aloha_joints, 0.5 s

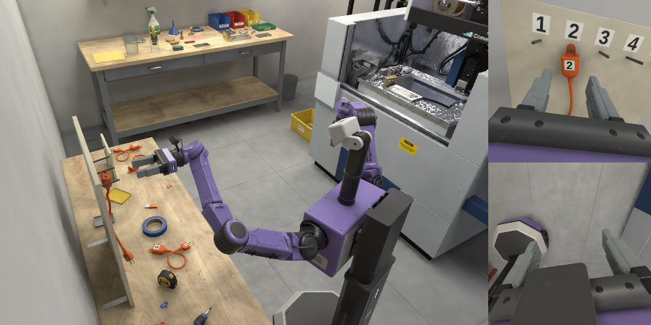R joints 156 13 -44 88 30 -78 -26, 416 -568 171, 0 0 -100, 0 -100 0, 94. L joints 142 57 63 84 -118 -120 -70, 544 571 507, 29 96 1, 96 -29 0, 52. Torso joints 588. Base. Camera -378 1022 1240, 56 -59 -59, -72 -70 2
[2.471, 0.999, 1.108, 1.462, -2.059, -2.086, -1.227, 0.55, 2.726, 0.236, -0.767, 1.533, 0.524, -1.364, -0.458, 1.00, 0.588, 0.000, 0.000, 0.000]

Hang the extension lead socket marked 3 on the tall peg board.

[2.487, 0.964, 1.132, 1.529, -1.933, -2.259, -1.122, 0.55, 2.727, 0.235, -0.767, 1.533, 0.524, -1.363, -0.458, 1.00, 0.587, 0.000, 0.000, 0.000]
